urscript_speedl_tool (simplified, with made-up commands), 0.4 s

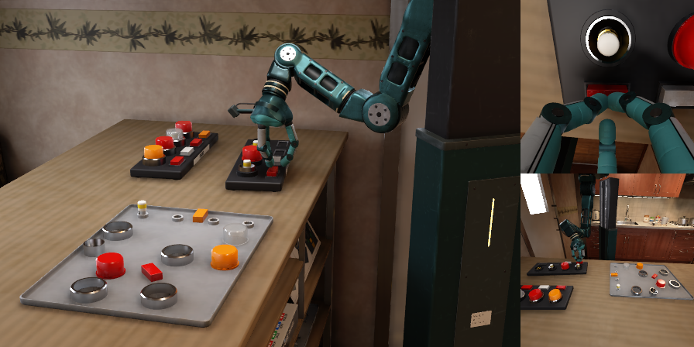R 26 500 1624, 1 100 0, 59 -1 81, 12, tips 0 -7 154, 7 4 154, -24 14 153. Base. Camera 1405, 0 31 95, 100 1 0

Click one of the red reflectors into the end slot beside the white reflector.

speedl(in_tool([-0.003, 0.001, -0.001, 0.00, 0.00, 0.00]), a=5)
rq_move(255)
set_thumb([0.000, 0.000, 0.000])
set_index([0.000, 0.000, 0.000])
set_middle([0.013, -0.009, -0.003])
set_base([0.000, 0.000, 0.000])
